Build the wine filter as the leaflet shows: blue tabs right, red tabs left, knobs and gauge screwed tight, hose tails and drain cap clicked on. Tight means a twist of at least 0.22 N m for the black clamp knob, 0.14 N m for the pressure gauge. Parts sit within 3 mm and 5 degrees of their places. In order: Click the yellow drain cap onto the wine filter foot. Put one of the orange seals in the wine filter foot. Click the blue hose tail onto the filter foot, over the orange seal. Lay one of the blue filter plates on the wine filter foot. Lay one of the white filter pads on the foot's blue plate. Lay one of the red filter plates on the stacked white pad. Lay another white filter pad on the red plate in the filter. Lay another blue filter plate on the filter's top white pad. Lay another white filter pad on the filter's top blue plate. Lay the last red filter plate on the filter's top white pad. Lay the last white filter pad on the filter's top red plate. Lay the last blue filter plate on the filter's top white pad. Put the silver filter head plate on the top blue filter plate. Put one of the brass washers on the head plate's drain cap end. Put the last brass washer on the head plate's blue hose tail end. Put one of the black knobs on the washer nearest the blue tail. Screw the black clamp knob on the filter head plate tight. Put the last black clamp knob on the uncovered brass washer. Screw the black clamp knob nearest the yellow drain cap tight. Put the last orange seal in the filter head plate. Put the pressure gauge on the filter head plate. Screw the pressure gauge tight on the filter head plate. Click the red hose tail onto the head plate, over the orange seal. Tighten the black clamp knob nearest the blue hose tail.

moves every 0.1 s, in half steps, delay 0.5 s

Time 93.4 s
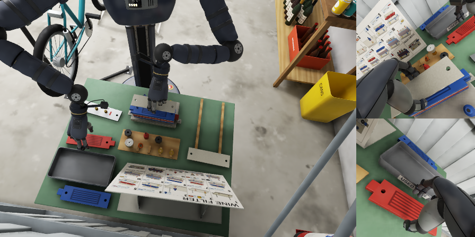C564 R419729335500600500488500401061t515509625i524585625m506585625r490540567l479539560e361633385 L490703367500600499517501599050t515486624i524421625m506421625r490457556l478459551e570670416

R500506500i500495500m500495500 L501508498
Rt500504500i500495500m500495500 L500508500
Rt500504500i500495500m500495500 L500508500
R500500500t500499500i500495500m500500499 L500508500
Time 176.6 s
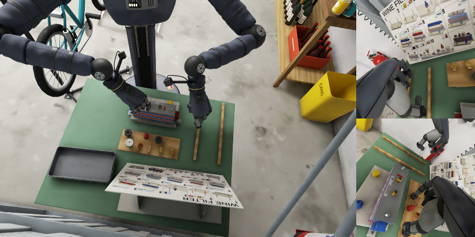C564 R472695358500600500592500462047t515505625i514589626m506544572r490541562l478540557e372627375 L528695345499600500465500594024t517481607i517426608m506456574r490460566l479461559e585653417

R413506457500536500500 L453562468498478499500t501491497i502510496m500500497r500500497l500500497
R419508462502532501500 L464568474498484499500t500499499i500502499m500500499r500500499l500500499
R440506472502524501500 L476574482499488502500i499496501m500500501r500500501l500500501
R462502480499516502500 L483574486499492502500t500504501
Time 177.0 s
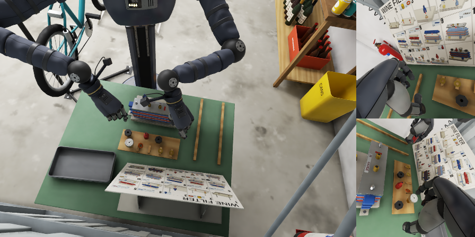C564 R449697348501600500576500435047t515505625i514589626m506544574r490541565l478539559e355627390 L510700332500600500441500581019t517477607i517430608m506457575r490460566l479461560e558658400

R482500490499508502500 L490574494498496499500
L493568496498496499500
L497552497
L498532499499500502500
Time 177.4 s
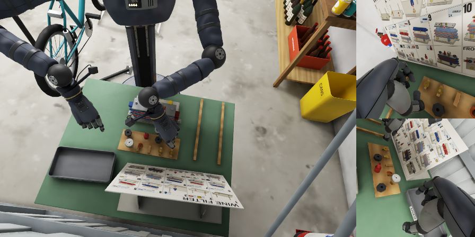C564 R431699340500600500558500418047t515505625i514589626m506544574r490541565l478539559e349627398 L501713326500600500429500571011t517473605i518435606m506457573r490460565l479461559e543663397

L500514500
hold
hold
hold
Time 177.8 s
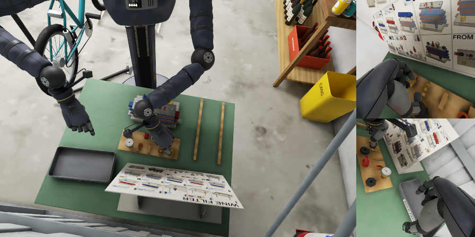C564 R427699338500600500553500415047t515505625i514589626m506544574r490541565l478539559e349627399 L499727324500600500427500568016t517475606i517431607m506457574r490460566l478461560e537666399

L502504501
L500508500e500496497
L500514500e497494495
L500516500e495494496
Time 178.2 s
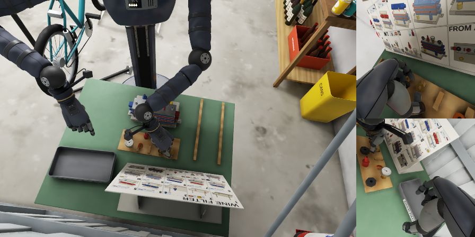C564 R427699338500600500554500416047t515505625i514589626m506544574r490541565l478539559e349627399 L499731324500600500427500568016t517475606i517431607m506457574r490460566l478461560e535668400

L500516500e497496497
L500510500e498494496
hold
hold
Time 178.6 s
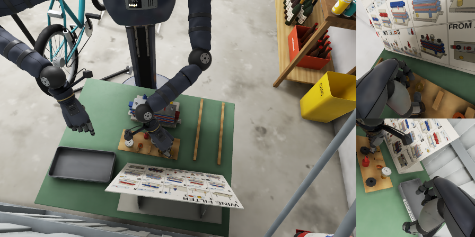C564 R427699338500600500554500416047t515505625i514589626m506544574r490541565l478539559e349627399 L498733324500600500427500568016t517475606i517431607m506457574r490460566l478461560e535667399

hold
Lt500496500i500505500
hold
Lt500496500
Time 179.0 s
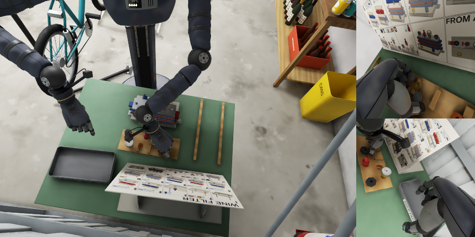C564 R427699338500600500554500416047t515505625i514589626m506544574r490541565l478539559e349626399 L498735324500600500427500568016t517475606i517431607m506457574r490460566l478461560e534666398

Li500505500
Lt500498500
Lt501498500i501505500
Li500501500
Lt500499499i500502499m500500499r500500499l500500499
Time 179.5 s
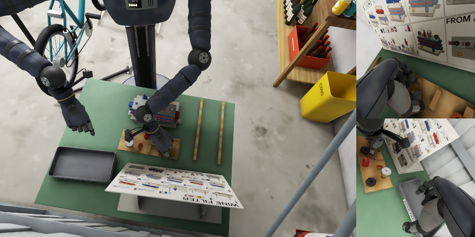C564 R427699338500600500554500416047t515505625i514589626m506544574r490541565l478539559e349626399 L498735324500600500427500568011t517472606i518435607m506457574r490460566l478461560e534666398

Lt500498498i501503498m500500497r500500497l501500497
Lt500499499i501502499
Lt500498499i500503499m500500497r500500497l501500497
Lm500500497r500499498
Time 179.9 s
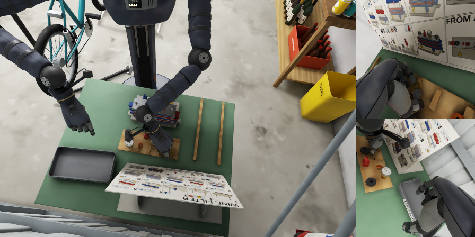C564 R427699338500600500554500416047t515505625i514589626m506544574r490541565l478539559e349626399 L499735324500600500427500568007t518470606i518439608m506457574r490460566l478461560e534666398

L502492501m500500497r500499498l500499498
L500478503500502500500
L503454508500506500500
L506430518500514500500
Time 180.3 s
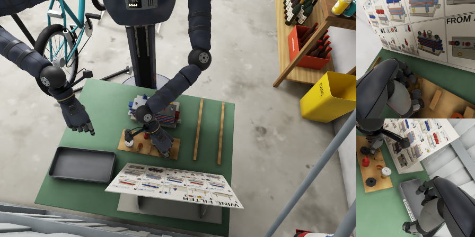C564 R427699338500600500554500416047t515505625i514589626m506544574r490541565l478539559e349626399 L499735324500600500427500568007t518470606i518439608m506457571r490460563l479461557e534666398

L509420529500522500500
L513426540500530500500e581474506
L514440549503536500500
L516454553503540500500i501504498m500499499r499499499l500500499
